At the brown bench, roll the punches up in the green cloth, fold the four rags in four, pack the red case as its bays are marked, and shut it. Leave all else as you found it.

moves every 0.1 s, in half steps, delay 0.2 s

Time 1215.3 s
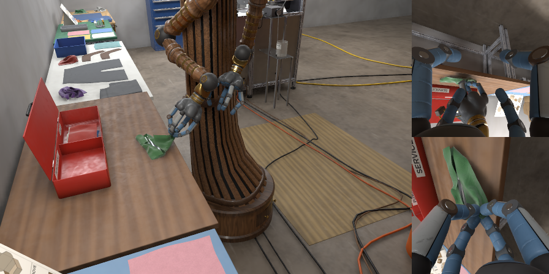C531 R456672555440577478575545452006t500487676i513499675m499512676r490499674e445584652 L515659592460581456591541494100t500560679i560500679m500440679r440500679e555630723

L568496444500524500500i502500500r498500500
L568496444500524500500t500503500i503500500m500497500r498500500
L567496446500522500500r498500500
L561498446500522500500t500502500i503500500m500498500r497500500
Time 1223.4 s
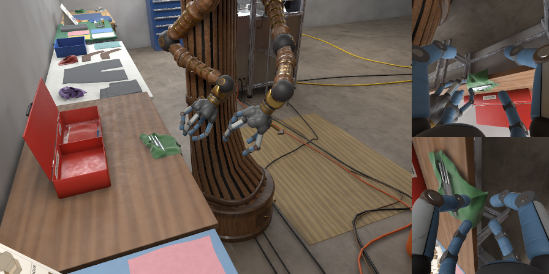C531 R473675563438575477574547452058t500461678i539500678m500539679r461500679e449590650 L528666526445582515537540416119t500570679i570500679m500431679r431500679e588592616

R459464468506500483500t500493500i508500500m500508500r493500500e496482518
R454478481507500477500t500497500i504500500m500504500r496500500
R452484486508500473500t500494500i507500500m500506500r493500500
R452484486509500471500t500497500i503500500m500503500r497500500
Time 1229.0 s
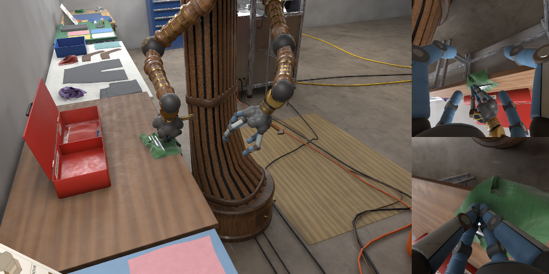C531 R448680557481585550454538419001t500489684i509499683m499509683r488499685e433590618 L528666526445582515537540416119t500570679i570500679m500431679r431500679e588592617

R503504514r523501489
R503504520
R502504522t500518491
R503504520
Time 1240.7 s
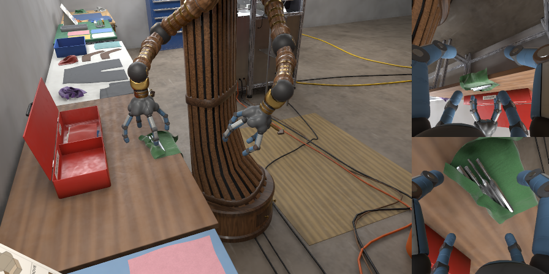C531 R428667547500600500554500416170t500405679i595500679m500594679r405500679e441581649 L528666526445582515537540416119t500570679i570500679m500431679r431500679e588592617

R499538502i499500500r500500501e536546490
R499522502
R499512502
R499508502
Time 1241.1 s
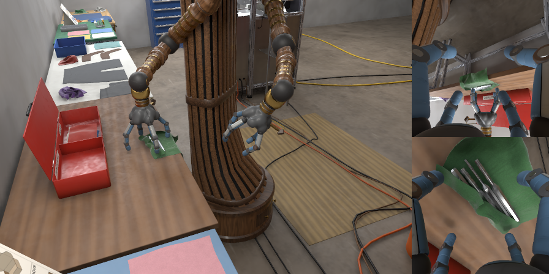C531 R428677547500600500553500415169t500406679i594500679m500594679r406500679e450593648 L528666526445582515537540416119t500570679i570500679m500431679r431500679e588592617

R501508503
R501508503
R499508502
R499508502t500499500i501500500m500501500r499500500
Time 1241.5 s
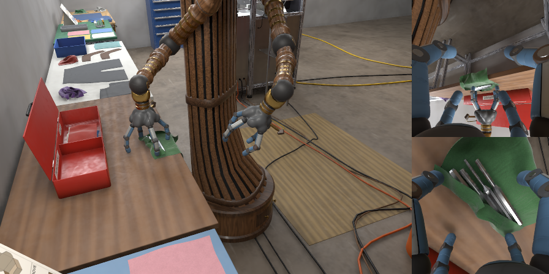C531 R428680547500600500553500415169t500406679i594500679m500594679r405500679e450594647 L528666526445582515537540416119t500570679i570500679m500431679r431500679e588592617

R499506502
hold
R498502499t500497500i502500500m500503500r498500500
Rt500498499i501500500m500502500r500500499
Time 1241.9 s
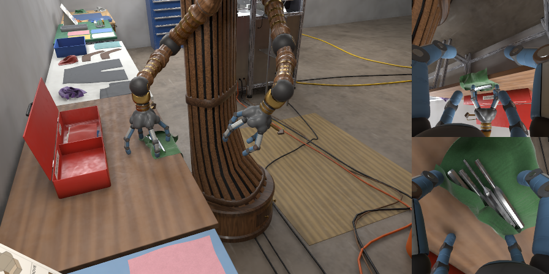C531 R428682547500600500553500415170t500405679i595500679m500595679r405500679e451594647 L528666526445582515537540416119t500570679i570500679m500431679r431500679e588592617

R498502499t500495499i503500500m499505500r497500500
R498502499t500498499i501500500m499503500r499500500
R498502499t500495500i504500500m499506500r496500500
R498500499t500497500i501500500m499503500r500500499
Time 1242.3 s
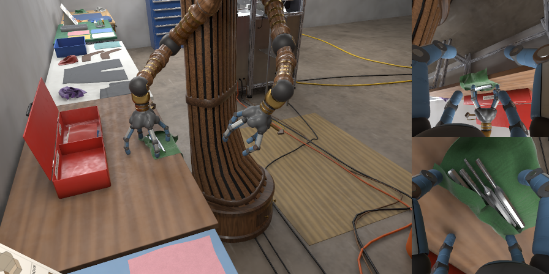C531 R427682547500600500553500415173t500403679i596500679m501596679r404500679e451594647 L528666526445582515537540416119t500570679i570500679m500431679r431500679e588592616

R499500497t500495500i504500500m499506500r496500500
R499500497t500498500i501500500m499502500r499500500
R498500499t500496500i504500500m499505500r496500500
R497500501t500498500i501500500m499502500r499500500
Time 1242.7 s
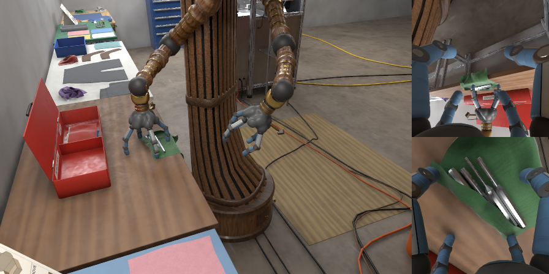C531 R427682546500600500553500415185t500398678i600500679m500602679r401500679e450594646 L528666526445582515537540416119t500570679i570500679m500431679r431500679e588592616

R497500501t500496499i504500500m499505499r496500500
R498500499t500499500i501500500m499502500r499500500
R498500499t500496499i503500500m499505499r496500500
R498500499t500501501i501500500m499502500r499500500
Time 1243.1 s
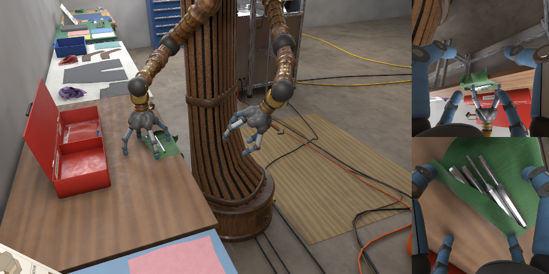C531 R426682546500600500553500415192t500394678i603500679m500606679r397500679e450594646 L528666526445582515537540416119t500570679i570500679m500431679r431500679e588592617

R498500499t500499501i504500500m499504500r496500500
R498500499t500502501i501500500m500501500r499500500
R497500501t500498501i503500500m500503500r497500500
R497500501
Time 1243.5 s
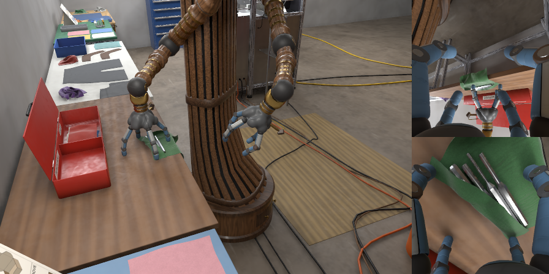C531 R426682545500600500553500415195t500392678i607500679m500610678r393500679e450594645 L528666526445582515537540416119t500570679i570500679m500431679r431500679e588592617

Rt500498500
Rm500499500
hold
Rm500498501
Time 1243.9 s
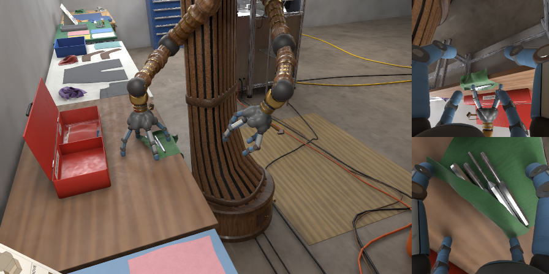C531 R425682545500600501553501415195t500390679i610500679m500613678r390500679e449594645 L528666526445582515537540416119t500570679i570500679m500431679r431500679e588592617

Rm500498501
R499494502m500497501
R501484503t500501500
R501476503500502500500
R502474505i499500500m500499500r501500500
R504480506500502500500t500502501i497500502m500497501r504500502
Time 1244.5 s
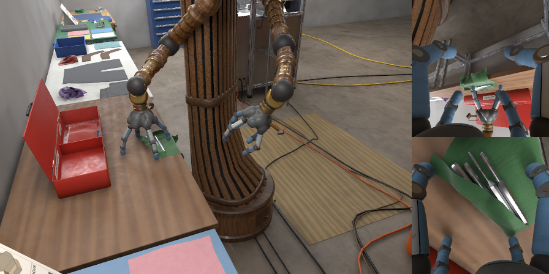C531 R426680545500600500553500415195t500390679i610500679m500610679r390500679e449594645 L528666526445582515537540416119t500570679i570500679m500431679r431500679e588592617

R506492507498504499500t500506502i491500503m500491503r510500503
R508498507498504499500t500503500i498500500m500498500r501500500
R510500508500504500500t500506501i491500502m500491502r509500502
R510500508500504500500t500499499i503500498m500503498r498500498
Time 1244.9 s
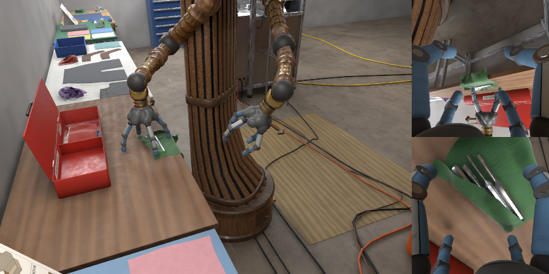C531 R427677546500600500550500414191t500394680i604500681m500604681r396500681e449593647 L528666526445582515537540416119t500570679i570500679m500431679r431500679e588592617

R509500510500506500500t500500499i502500499m500503499r498500499e495492502
R507500509t500504501i494500501m500494501r506500501e486484503
R507500509500504500500t500502499i500500499m500500499r501500499e484482503
R510500508500504500500t500504499i498500499m500499499r502500499e486484503
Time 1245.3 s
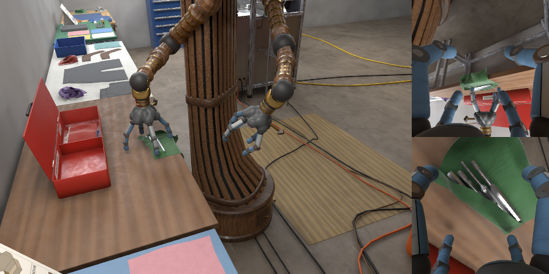C531 R429677547500600500547500412189t500396679i604500680m500605680r396500680e450593649 L528666526445582515537540416119t500570679i570500679m500431679r431500679e588592617

R510498508500504500500i500500498m500500498r500500498e486482503
R508502507500504500500t500502500i498500499m500498499e489488500
R502506505i499500500m500499500r502500500
R501508503t500505501i492500502m500493502r509500502
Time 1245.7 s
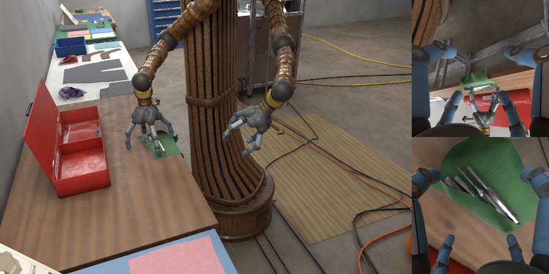C531 R430677549500600500545500411181t500401679i600500679m500601679r401500679e448589650 L528666526445582515537540416119t500570679i570500679m500431679r431500679e588592617

R502510501t500501500i499500500m500499500r501500500
R502510501t500502501i496500501m500496501r504500501
R499508502t500498500i503500499m500502499r496500499
R499508502t500498499
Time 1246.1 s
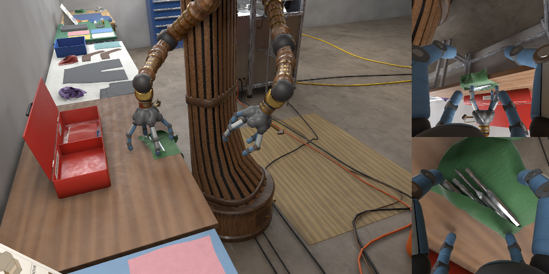C531 R431680549500600500544500410174t500403679i596500680m500597680r405500680e447589650 L528666526445582515537540416119t500570679i570500679m500431679r431500679e588592617

R501510503m500502499r496500499
R501510503
R499510502r499500500
Rt500499500i502500500m500502500r498500500
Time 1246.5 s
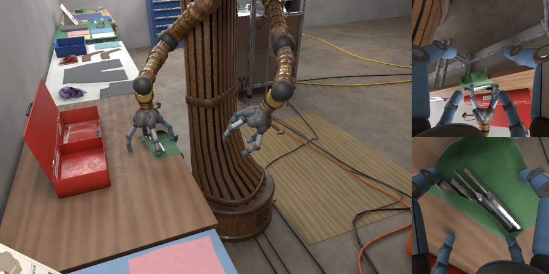C531 R431682549500600500544500410178t500401679i598500679m500599679r402500679e448590650 L528666526445582515537540416119t500570679i570500679m500431679r431500679e588592617

R498508499t500500501i500499500m501500500r500499500
Rt500497501i503499500m500503500r497500500
R498508499t500499501i501500500m499501500r499500500
R498508499t500496500i504500500m499505500r497500500
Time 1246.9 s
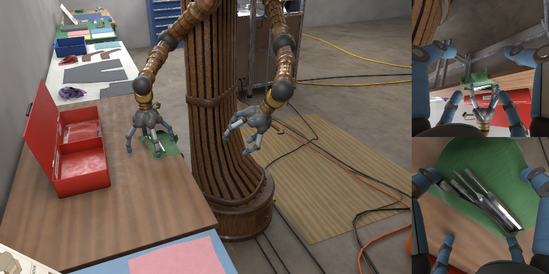C531 R430682549500600500544500410180t500400679i600500679m501600679r401500679e448590649 L528666526445582515537540416119t500570679i570500679m500431679r431500679e588592616

R496508499t500498500i502500500m499503500r500501500e512518492
R496508499t500496499i505500499m498506500r497500500e515522493
R498508499t500498500i502500500m498502500r499500500
R496508499t500496500i505500500m498505500r496500500
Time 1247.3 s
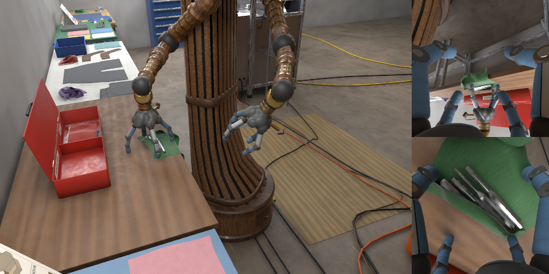C531 R430682548500600500544500410187t500396679i603500679m501603679r398500679e449591649 L528666526445582515537540416119t500570679i570500679m500431679r431500679e588592616

Rt500498500i502500500m498502500r499500500
R496506499t500497500i505500500m497505500r497500500
R496506499t500499500i503500500m497504500r499500500
R496508499t500497500i504500500m497506500r497500501
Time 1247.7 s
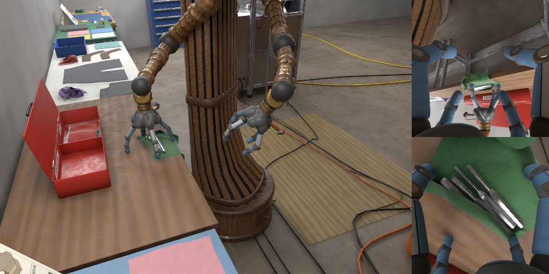C531 R429682548500600500544500410194t500392678i607500679m501606679r395500679e449592648 L528666526445582515537540416119t500570679i570500679m500431679r431500679e588592616

R496506499t500499500m497503500r499500500
R496506499t500498500i503500499m497504499r497500500
R497508497
Ri501500500
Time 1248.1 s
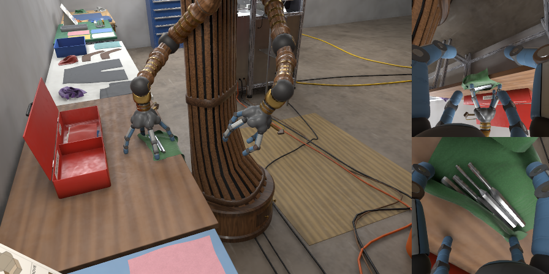C531 R428682548500600500544500410195t500389678i611500679m500611679r392500679e449592648 L528666526445582515537540416119t500570679i570500679m500431679r431500679e588592616

hold
Rt500501501i499500500m497501500
Rt500502501
Ri498500500
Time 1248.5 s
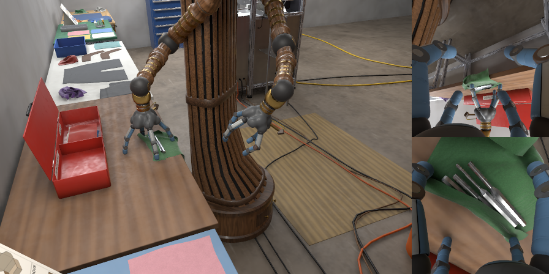C531 R428682547500600500544500410195t500388678i612500679m500612679r389500679e449592648 L528666526445582515537540416119t500570679i570500679m500431679r431500679e588592616

Rt500503501
Rm497500499r501500500
Rt500504501
Ri499500500
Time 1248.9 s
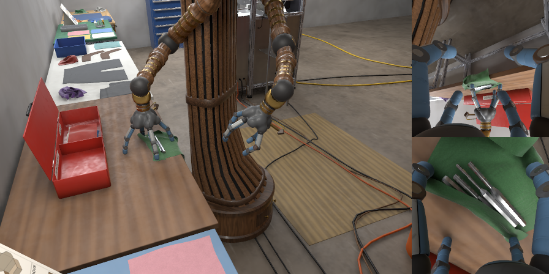C531 R428682547500600500544500410195t500388678i611500678m500612679r389500679e449592648 L528666526445582515537540416119t500570679i570500679m500431679r431500679e588592616

Rm497499500
R500506496500502500500t500504502i498500501m497498501
R499506491t500504502
R498506489m497498501
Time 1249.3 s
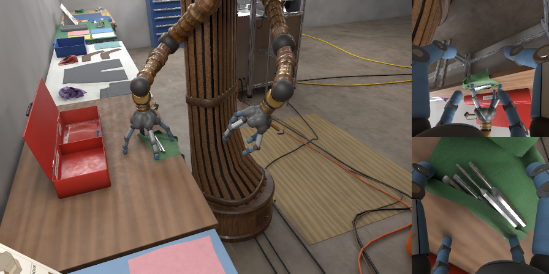C531 R428682547500600500544500410195t500389678i610500678m500612678r390500679e449592647 L528666526445582515537540416119t500570679i570500679m500431679r431500679e588592616

R498506489500504500500t500505502m497499501
R499508487r500500501
R499508487499504502500
R500508489m497501500
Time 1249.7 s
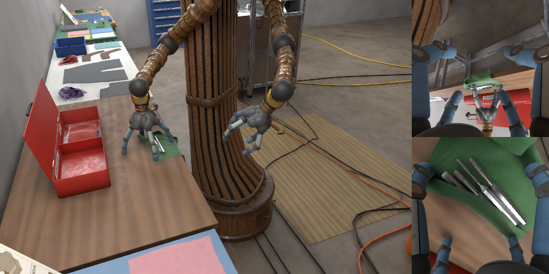C531 R428682545501600500543500410195t500389679i609500679m500609679r390500679e448593645 L528666526445582515537540416119t500570679i570500679m500431679r431500679e588592616

R500508489500504500500i501500500
R498508489m497502500r501500500
R499508487502504501500t500505501m497503499
R499508487r500500499
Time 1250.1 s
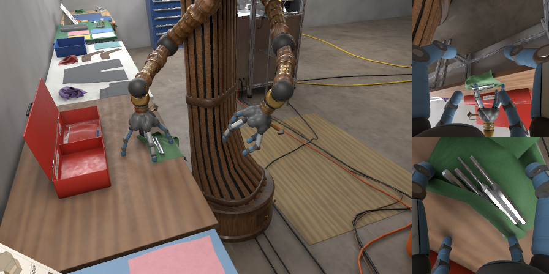C531 R427682543501600500541499409195t500389679i610500679m500608680r390500679e448594644 L528666526445582515537540416119t500570679i570500679m500431679r431500679e588592616

R499508487m497503499
R500508489499504502500
R500508489
R500508487500504500500i499500500m497502499
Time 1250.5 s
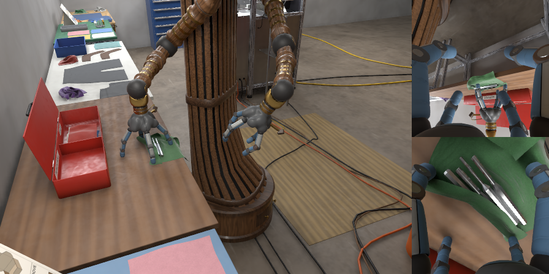C531 R427682540500600500540500408195t500391679i610500679m500609679r390500679e447595641 L528666526445582515537540416119t500570679i570500679m500431679r431500679e588592616

R500506487
R498496493t500503502i498501500
R499486497i499501500m498502499
R500478500m500501499
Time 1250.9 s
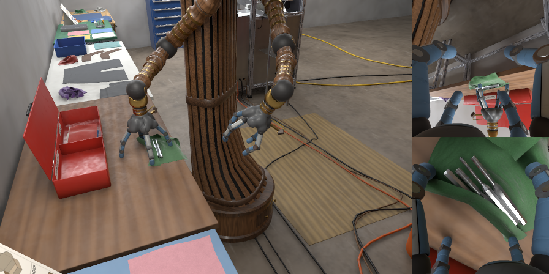C531 R427682538501600500538500408195t500391679i610500679m499609679r390500678e447596639 L528666526445582515537540416119t500570679i570500679m500431679r431500679e588592616

R501472503t500498499i501500500m502499500
R501472503t500497499m503499501
R501476503t500497499
R501486503
